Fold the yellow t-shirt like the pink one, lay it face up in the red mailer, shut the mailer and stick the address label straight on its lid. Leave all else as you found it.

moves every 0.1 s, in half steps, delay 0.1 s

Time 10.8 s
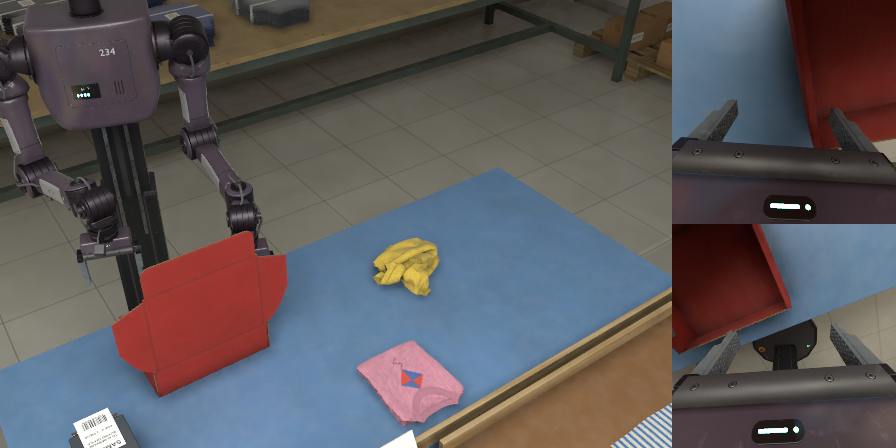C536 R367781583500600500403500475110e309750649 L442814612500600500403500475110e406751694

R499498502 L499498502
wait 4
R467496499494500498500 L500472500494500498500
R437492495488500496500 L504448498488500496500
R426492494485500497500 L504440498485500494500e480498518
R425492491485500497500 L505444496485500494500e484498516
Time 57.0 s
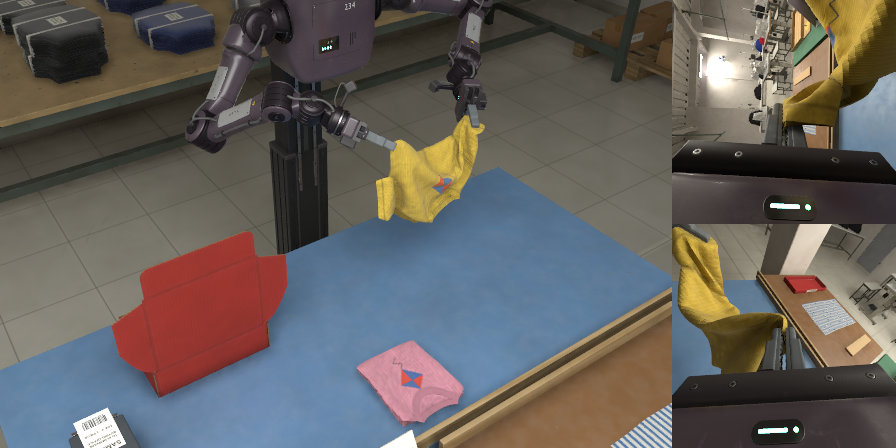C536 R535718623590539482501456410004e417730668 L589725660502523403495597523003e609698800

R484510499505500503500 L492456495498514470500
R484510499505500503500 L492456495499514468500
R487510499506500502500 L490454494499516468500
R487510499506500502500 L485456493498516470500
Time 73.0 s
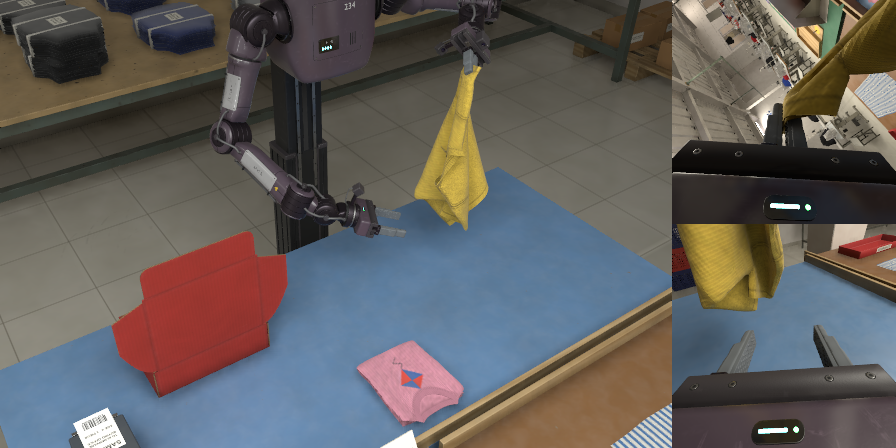C536 R545789643595531509510499400070e430746688 L581685652485524404564576509003e614692787

R549518517500494500482
R547520516500494500500 L499498502
R548518518500494500493
R548518518500494500500
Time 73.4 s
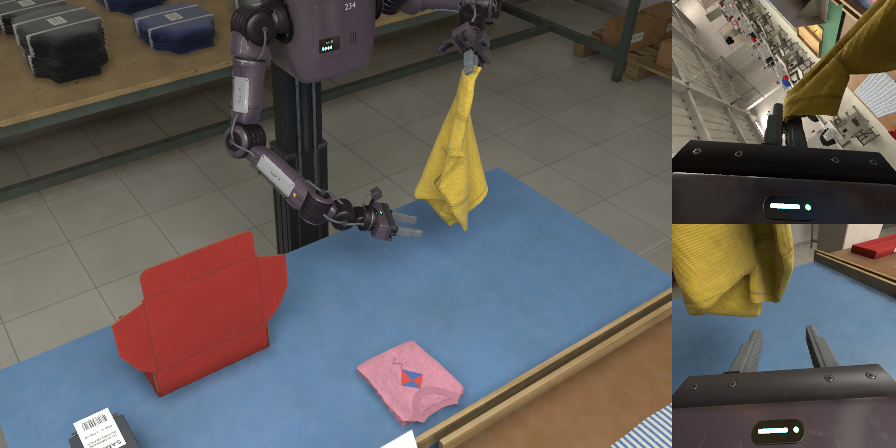C536 R557794646594531514515500401052e440746684 L581686652485524404564576509003e614692787

R543516515500494500500
R526508507500496500500
hold
hold
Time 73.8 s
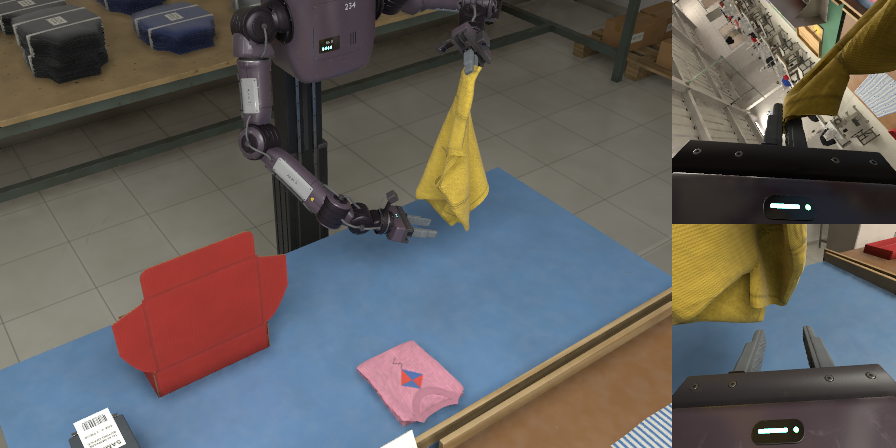C536 R566798649593531518519500402045e449745681 L581686652485524404564576509003e614692787

hold
hold
hold
hold
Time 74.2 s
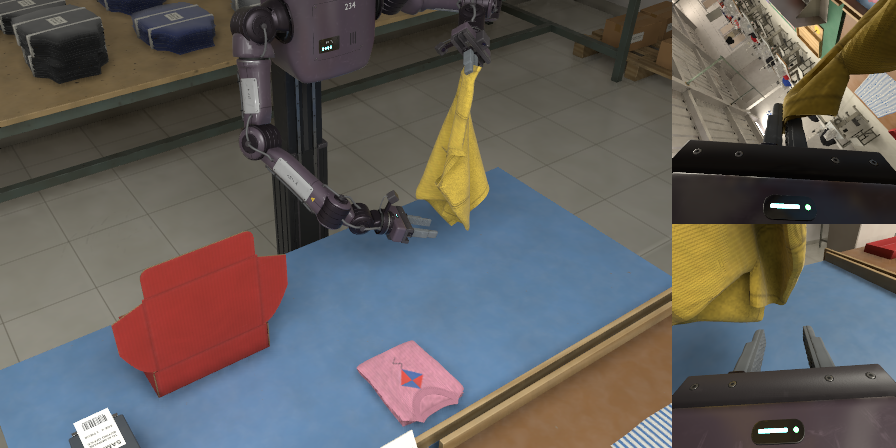C536 R566798649593531518519500402045e449745681 L581685652485524404564576509003e614692787

hold
hold
hold
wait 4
R499498502500498500500
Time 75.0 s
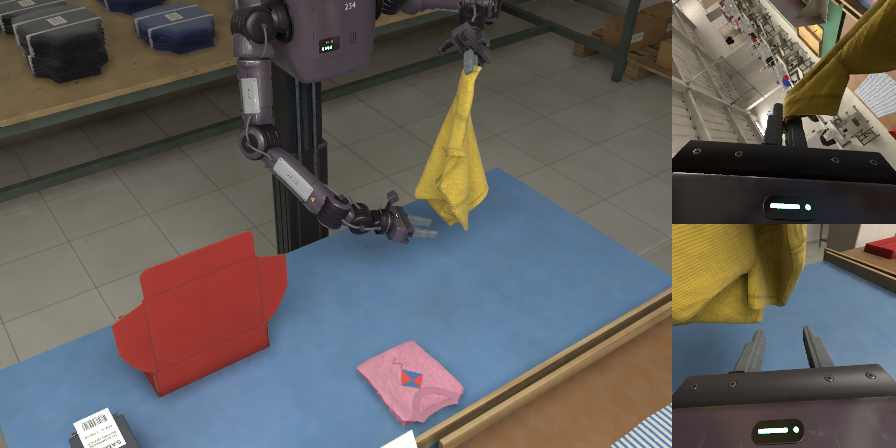C536 R566798649593531518519500402045e449745681 L581685652485524404564576509003e614692787

R512496500500492500500
R524492499500488500497
R532490499500484500500
R534494503500484500500
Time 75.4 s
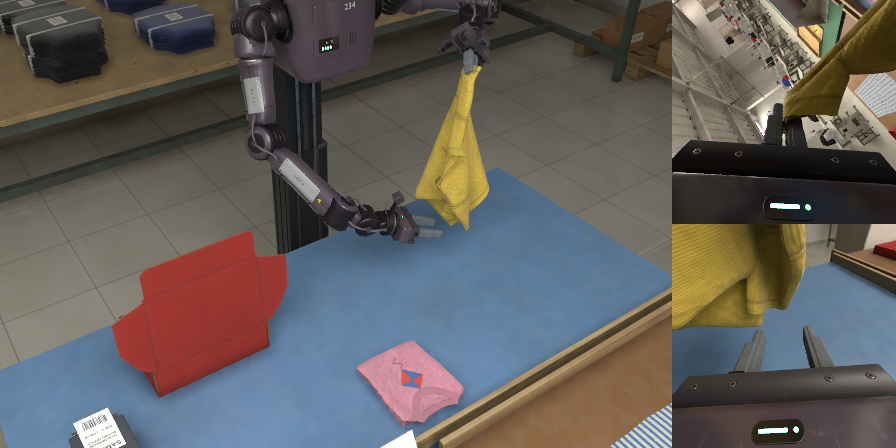C536 R570797649592531524526500403045e454743677 L581685652485524404564576509003e614692787

R532494506500484500500
R530496512500484500500
R533496516500484500500
R531498518500486500500
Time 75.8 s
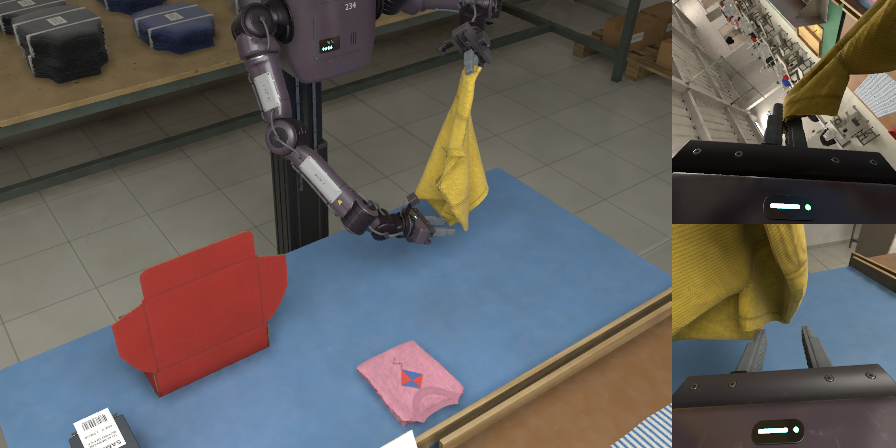C536 R578797650588530536538500407042e468735669 L581686652485524404564576509003e614692787

R530498512499492502500
R529504511
R529512518
R528512523
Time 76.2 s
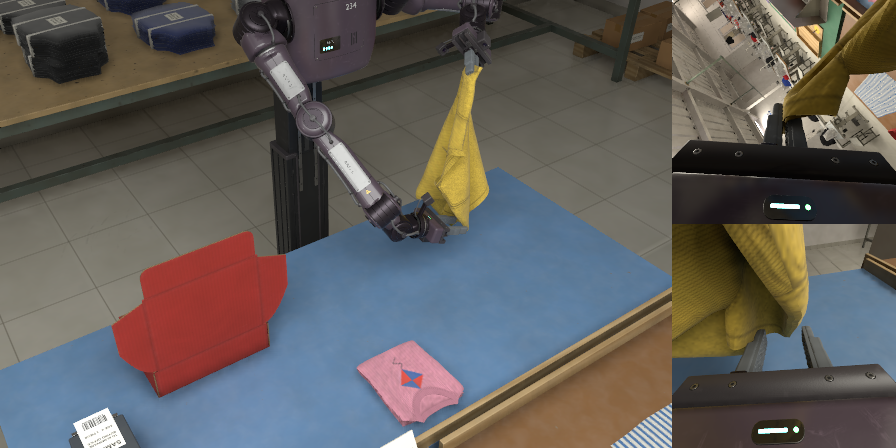C536 R587798653586531540543500409042e486723667 L582686652485524404564577509003e614692787

R516504515
hold
hold
hold
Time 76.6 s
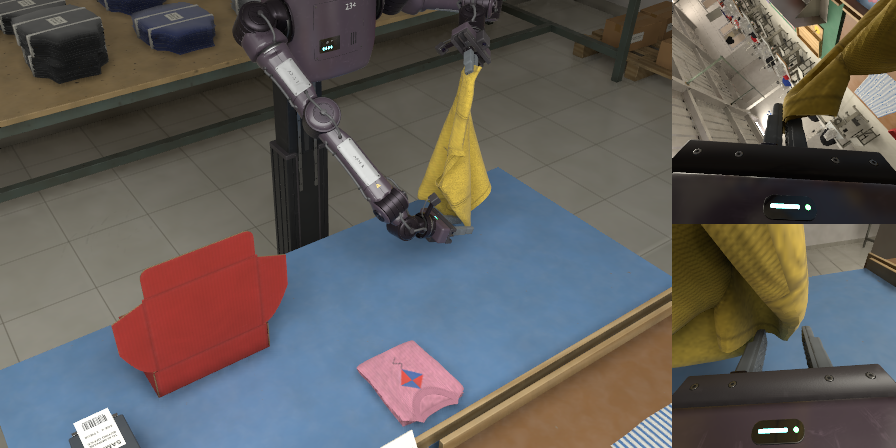C536 R590799655586531540543500410042e490722670 L581685652485524404564576509003e614692787

hold
R494496506
hold
hold
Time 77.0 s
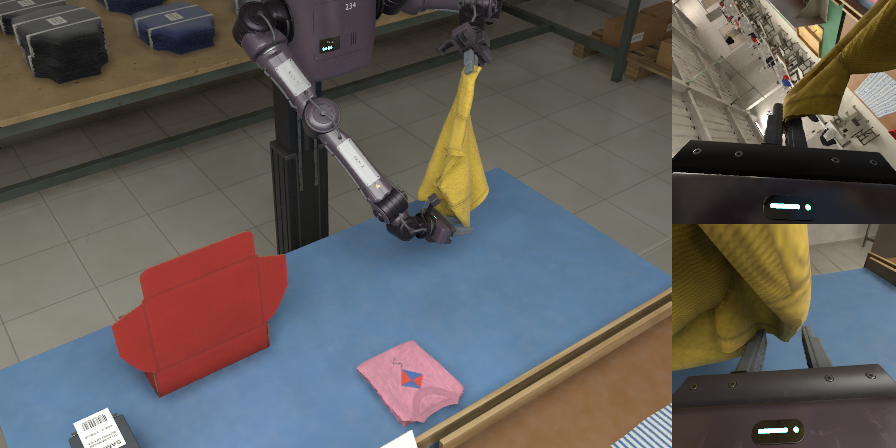C536 R590800655586531540542500409042e490722670 L581686652485524404564576509003e614692787

hold
hold
hold
hold
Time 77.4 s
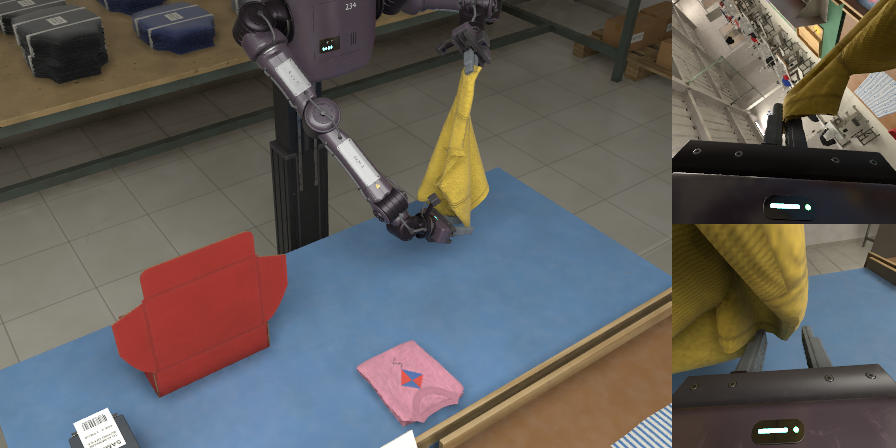C536 R590800655586531540542500409042e490723670 L581686652485524404564576509003e614692787

hold
hold
hold
hold
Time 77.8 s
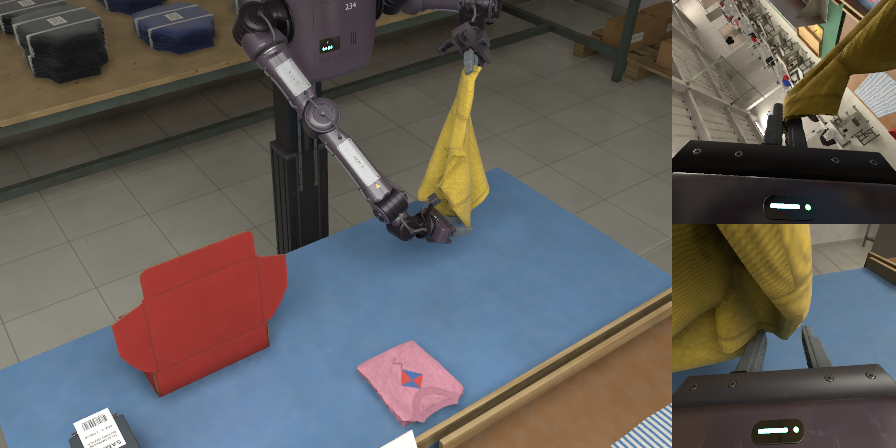C536 R590800655586531540542500409042e490723670 L581685652485524404564576509003e614692787

hold
hold
hold
hold
hold
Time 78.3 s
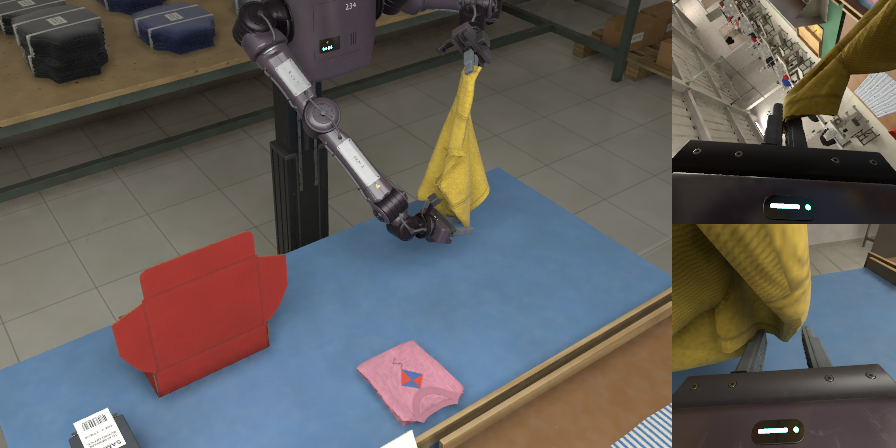C536 R590800655586531540542500409042e490723670 L581686652485524404564576509003e614692787

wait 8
R495494504498500499490
hold
hold
hold
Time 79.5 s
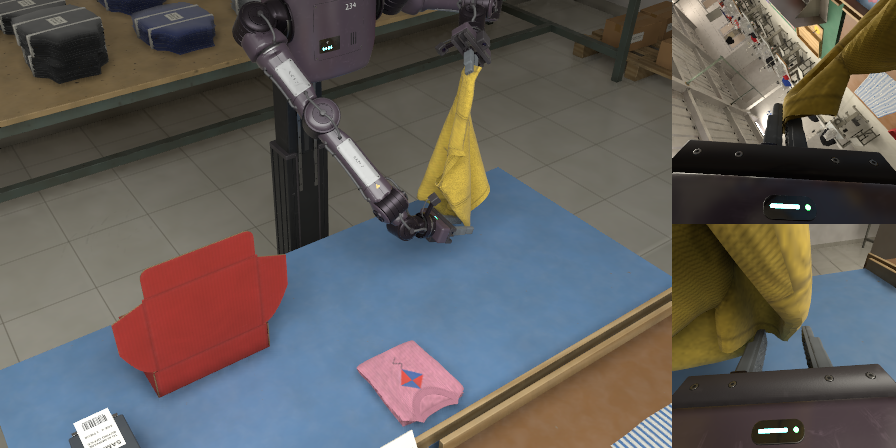C536 R590800655586531540542499409040e490723670 L581686652485524404564576509003e614692787

hold
hold
R493496503500500500492
hold
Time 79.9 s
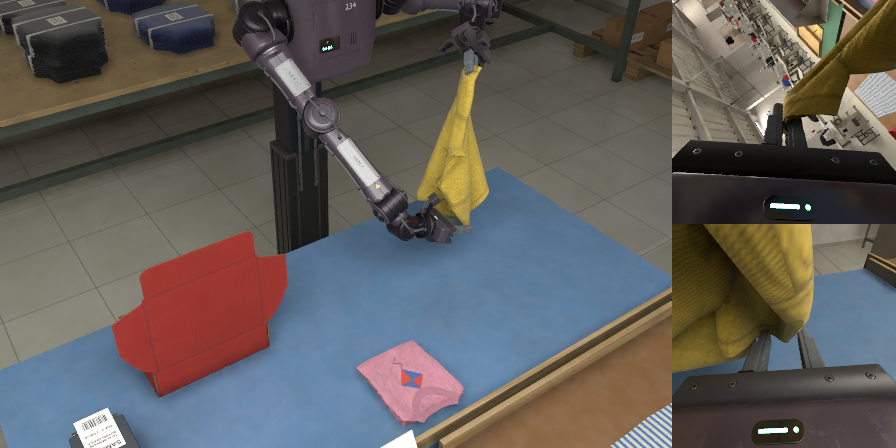C536 R590800655586531540542499409025e490723670 L581686652485524404564576509003e614692787

hold
hold
R495494504500500500492
hold
